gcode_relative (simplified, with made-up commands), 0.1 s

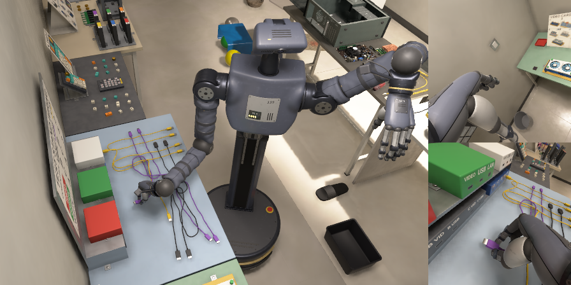R 339 -469 58, 19 -29 -94, -83 -56 0, 2, tips 15 35 124, 16 59 127, 7 45 62, -10 43 56, -22 42 50. L 451 302 704, 0 0 -100, -100 0 0, 96, tips 15 12 123, 21 -106 124, 4 -106 125, -13 -107 122, -28 -104 102. Base. Camera 1191 -116 1423, -67 -4 -74, -11 99 5

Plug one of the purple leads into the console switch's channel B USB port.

T1 G91 G1 X4.6 Y-7.7 Z-2.1 A-0.1 B0.5 C-1.5 S0.0
